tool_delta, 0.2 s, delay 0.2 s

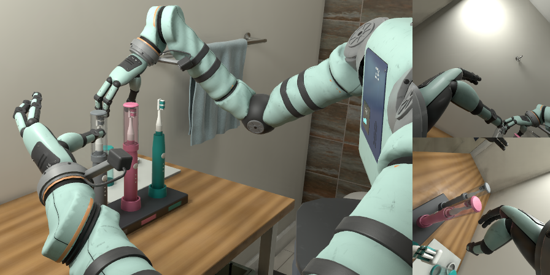R -172 261 988, -24 96 17, -63 -2 -78, 47, tips 12 9 104, 17 69 105, 4 69 105. L -185 190 666, 13 -17 98, 90 43 -4, 81, tips 13 10 103, 18 -89 104, 3 -89 105. Camera 482, 1 30 95, 100 -5 0

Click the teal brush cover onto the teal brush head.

R458460579505496512500t500500500i500500500m500500500 L500500501500500500500
